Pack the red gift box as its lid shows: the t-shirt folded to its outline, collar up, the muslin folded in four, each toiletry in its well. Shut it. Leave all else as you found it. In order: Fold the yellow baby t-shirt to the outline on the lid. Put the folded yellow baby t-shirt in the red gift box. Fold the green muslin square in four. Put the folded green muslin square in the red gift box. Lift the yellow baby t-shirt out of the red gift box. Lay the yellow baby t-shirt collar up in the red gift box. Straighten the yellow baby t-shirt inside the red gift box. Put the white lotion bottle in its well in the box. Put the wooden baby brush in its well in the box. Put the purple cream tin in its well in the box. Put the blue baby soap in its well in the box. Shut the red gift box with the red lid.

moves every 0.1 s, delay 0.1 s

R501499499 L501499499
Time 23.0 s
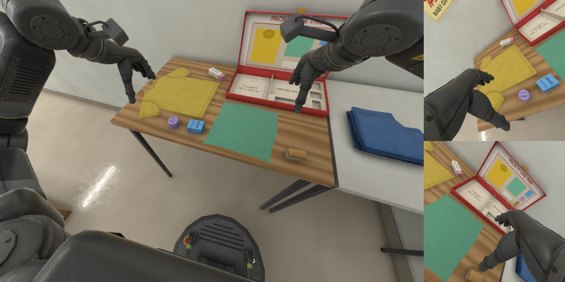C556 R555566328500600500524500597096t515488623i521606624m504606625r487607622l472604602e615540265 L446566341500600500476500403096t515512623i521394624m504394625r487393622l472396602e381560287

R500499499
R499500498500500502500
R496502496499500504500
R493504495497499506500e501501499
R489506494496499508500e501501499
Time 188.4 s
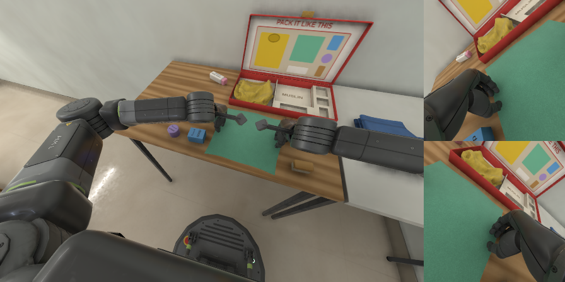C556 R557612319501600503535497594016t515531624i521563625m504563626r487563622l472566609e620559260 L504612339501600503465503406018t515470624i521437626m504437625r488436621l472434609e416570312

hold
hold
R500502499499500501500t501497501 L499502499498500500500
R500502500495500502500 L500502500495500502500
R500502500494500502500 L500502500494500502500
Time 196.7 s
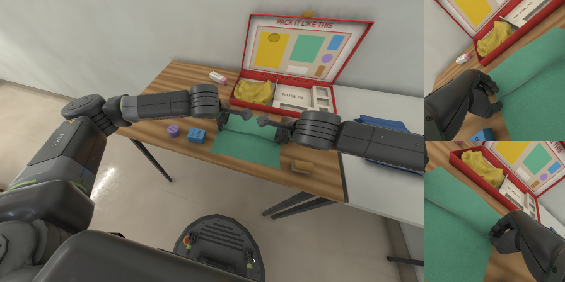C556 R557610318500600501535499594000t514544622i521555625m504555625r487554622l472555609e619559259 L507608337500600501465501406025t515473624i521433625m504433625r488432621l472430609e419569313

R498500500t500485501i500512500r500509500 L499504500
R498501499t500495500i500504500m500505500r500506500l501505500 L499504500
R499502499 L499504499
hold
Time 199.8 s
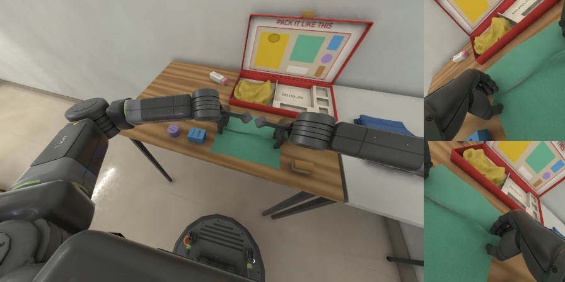C556 R556612319500600500535500594028t515526624i521568625m504569625r487570622l473571609e619560261 L507612338500600499465499406029t515476625i521432625m504431625r488430621l472429609e419571313

Rt501514497i499492498m500497499l500495500 Lt501483495i499508498m500505499
Rt501518495i499490497m500496499 Lt501483495i499509498
Rt502519494i499490497m500494499r500497500l500498500 Lt501487496i500508498m501505499r500503500l500502500
Rt501511497r500497500l500497500 L499502498t501494499l500502500
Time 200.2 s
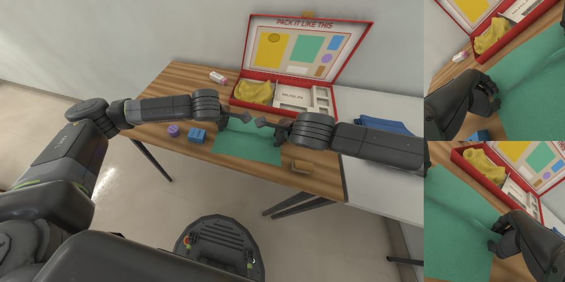C556 R556613319500600500535500594012t516537621i520561624m504566624r487564622l472566609e619560260 L507612338500600499465499406009t516461621i521438624m504436624r488436621l472434609e419571313

R499502498t500503499i500497500r500497500 L499502498t500500501i500502500r500503500l500503500
Rt500499501i500498501m500500501r500497500l500497500 L499503498t499503502i500500501m500500501l500503500
R499503499t499495502i501500501r500497500l500497500 Lt499505502i500499501r500503500l500503500
Rt499494502m500501501 Lt499506502i500498501
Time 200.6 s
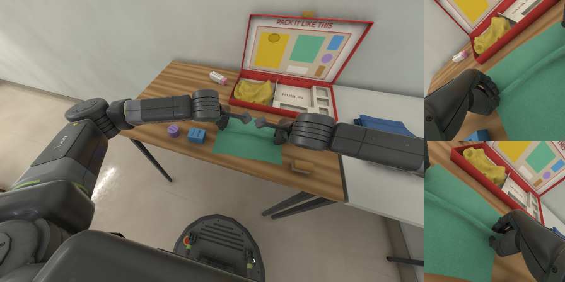C556 R556613319500600500535500594002t516543620i520558623m504562623r487561622l472563609e619561260 L507612338500600499465500406003t516458621i521441623m505438623r488439622l472437609e419571313

Rt499494502m500501501 L499504498i500498501
Rt500494502i500504502r500501500l500501500 Lt500505501i500497501m500499501r500499500l500499500
Rt500493503i500506502m500504502r500504500l500504500 Lt500507502i500496502r500495500l501496500
Rt500498502i500504502m500502502r500500499l500500499 Lm499499502r500496500
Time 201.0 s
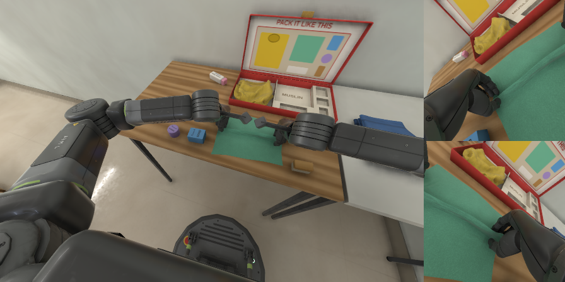C556 R556613319500600500535500594006t515538622i521557623m504561623r487559622l472561609e619561261 L507612338500600500465500406008t515463623i521441624m504438624r488441622l472439609e419571313

R500503499t500503500i500501501m500501501r500498500l500498500 Lt500503501i500495501m500498501r500501500l501500500
Lt500496499i500499500m500500501r500504500l500504500
R500503499t500504499i500499500m500499500r500497500l500498500 Lt501491498i500502500m500501500
Rt500502499l500498500 L499504499t501484495i500506498m500503499
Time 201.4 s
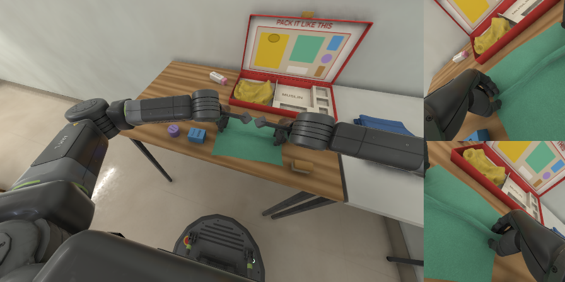C556 R556612320500600500535500594006t515539623i521558624m504562624r487559622l472561609e619561261 L507612338500600500465500406012t515466623i521439624m504438624r488440622l473437609e419571313

Rt501505498i500498499m500498500 Lt502479492i500510497m500505498r500501500
Rt501510496i500495498m500497499 L499503498t502481491i500510496m500505498r500501500l500501500
Rt502515494i500492497m500496499 Lt502485493i500509497m500504499
Rt502520491i499489496m500495499 L499503498t503486493i499510496m500503499r500502500l500502500
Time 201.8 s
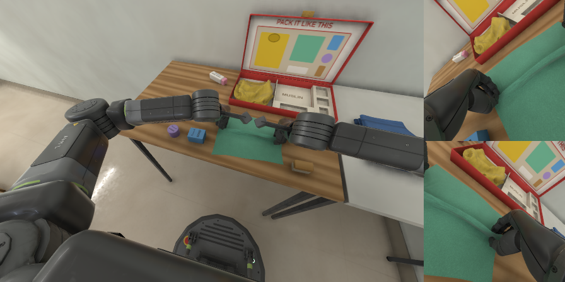C556 R556613319500600500535500594000t516543621i521557624m504559623r487557621l472559609e619560260 L507612338500600499465499406000t515452619i521444623m504443623r488442622l473440609e419571313

Rt503520490m500496499 Li499511496m500503499
Rt503520490i499487496m500496499r500499500l500499500 Lt503486493r500502500l500502500
R500503499t503520490i500486495r500498500l500498500 L499504499i499512496m500503500
Rm500496499 Lr500501500
Rt504521490i499486495m500495499r500498500 Lt503486493i499512496m500504499r500501500l500501500
